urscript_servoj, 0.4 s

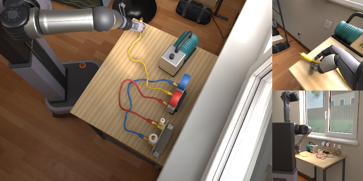R joints 89 1 36 88 21 45 -5, 504 84 12, 13 49 -86, 94 -35 -5, 9, tips 13 23 104, 13 54 105, 5 36 62, -8 34 56. Torso joints 815. Base. Camera 441 -689 1101, 1 35 -94, 100 -9 -2
servoj([1.5542, 0.0169, 0.6228, 1.5423, 0.3689, 0.7865, -0.0926])
rq_move(226)
set_thumb([0.013, 0.023, 0.104])
set_index([0.013, 0.054, 0.105])
set_middle([0.005, 0.036, 0.062])
set_ring([-0.008, 0.034, 0.056])
set_torso([0.815])
set_base([0.000, 0.000, 0.0000])

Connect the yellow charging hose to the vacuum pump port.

servoj([1.5496, 0.0111, 0.6225, 1.5307, 0.3756, 0.7802, -0.0966])
rq_move(253)
set_thumb([0.013, 0.030, 0.104])
set_index([0.013, 0.047, 0.105])
set_middle([0.005, 0.036, 0.063])
set_base([0.000, 0.000, -0.0001])
